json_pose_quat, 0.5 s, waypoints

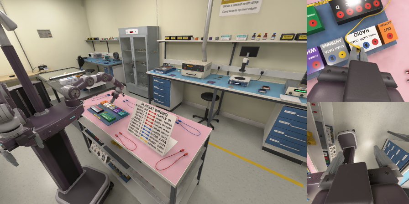R 309 -272 298, 0 0 -100, 0 -100 0, 94. L 49 630 69, -46 -37 -81, -61 79 -1, 11. Base. Camera 1013 -444 773, -33 82 -47, 93 36 -3
{"right": {"position": [0.309, -0.272, 0.298], "rotation": [0.001, 1.000, 0.000, 0.000], "gripper": 0.094}, "left": {"position": [0.049, 0.630, 0.069], "rotation": [0.290, 0.308, -0.900, 0.104], "gripper": 0.011}, "base": [0.000, 0.000, 0.000]}

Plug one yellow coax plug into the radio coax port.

{"right": {"position": [0.309, -0.273, 0.298], "rotation": [0.000, 1.000, 0.000, 0.000]}, "left": {"position": [0.049, 0.630, 0.060], "gripper": 0.000}, "base": [0.000, 0.000, -0.001]}
